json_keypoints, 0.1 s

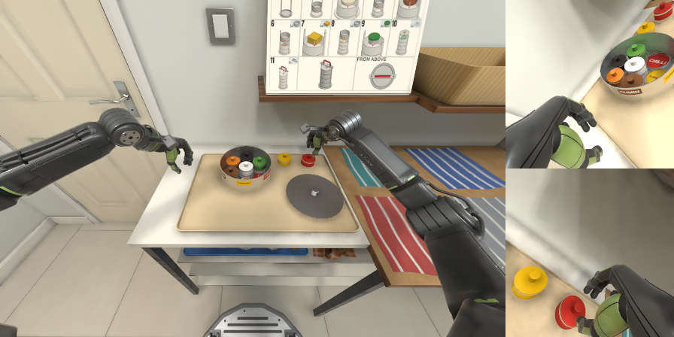R 653 -241 871, 12 -1 -99, 99 -1 12, 36, tips 15 21 124, 24 73 125, 6 73 125, -10 41 66, -21 39 60. L 527 236 898, -1 1 -100, -94 34 1, 29, tips 15 -25 124, 24 -69 125, 7 -69 125, -10 -41 65, -21 -39 59. Base. Head 0 43. Camera 106 0 1281, 73 0 -68, 0 -100 0
{"right": {"points": [638.4, -240.1, 990.3, 625.0, -240.8, 867.7, 681.0, -241.3, 874.6], "thumb": [15.0, 21.4, 124.3], "index": [23.8, 72.9, 125.5], "middle": [6.4, 72.9, 125.3], "ring": [-9.8, 40.5, 65.9], "little": [-21.5, 39.0, 59.6]}, "left": {"points": [528.0, 235.0, 1017.5, 503.8, 244.3, 897.8, 550.2, 227.8, 897.3], "thumb": [14.7, -24.6, 124.2], "index": [23.9, -69.0, 125.2], "middle": [6.6, -68.6, 125.1], "ring": [-9.5, -40.6, 65.4], "little": [-21.1, -38.6, 59.4]}, "base": [0.0, 0.0, 0.000], "head": [0.000, 0.752]}

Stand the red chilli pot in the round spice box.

{"right": {"points": [639.3, -238.9, 986.6, 626.1, -239.5, 864.1, 681.8, -240.0, 871.0], "thumb": [14.3, 21.1, 124.3], "index": [23.5, 72.0, 125.6], "middle": [6.4, 73.0, 125.3], "ring": [-9.9, 40.8, 66.0], "little": [-21.8, 38.9, 59.6]}, "left": {"points": [528.0, 235.1, 1017.6, 503.8, 244.4, 897.8, 550.2, 227.8, 897.3], "thumb": [15.0, -25.0, 124.2], "index": [23.8, -68.5, 125.2], "middle": [6.6, -68.7, 125.0], "ring": [-9.6, -40.7, 64.9], "little": [-20.9, -38.6, 59.4]}, "base": [-0.1, -0.1, 0.000]}
